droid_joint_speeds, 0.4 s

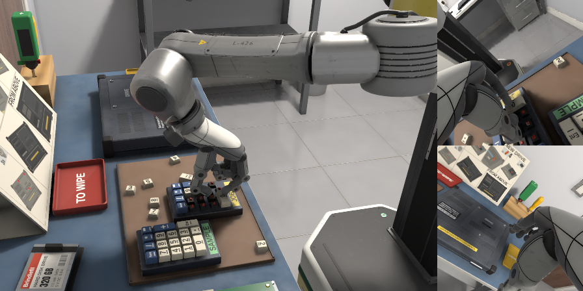R joints 92 71 -59 112 -101 87 -117, 561 -179 257, 0 0 -100, 100 0 0, 104, tips 9 -10 133, 25 112 135, 7 113 135, -11 113 131. L joints 85 49 -84 69 118 -105 -140, 665 302 40, 11 1 -99, 99 4 11, 6, tips 17 -34 122, 19 -66 123, 7 -47 80, -11 -43 71. Torso joints 610. Camera 826 956 569, -21 -82 -54, -97 23 2

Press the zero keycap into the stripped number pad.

[0.01, 0.01, 0.01, 0.03, 0.00, 0.01, 0.02, 0.00, 0.000, 0.000, 0.000, 0.000, 0.000, 0.000, 0.000, 0.000, 0.000, 0.000, 0.000, 0.000, 0.03, 0.04, 0.01, -0.31, 0.36, -0.16, 0.34, 0.92, 0.000, 0.000, 0.000, 0.002, 0.003, -0.005, 0.000, 0.000, 0.000, 0.000, 0.000, 0.000, 0.002]
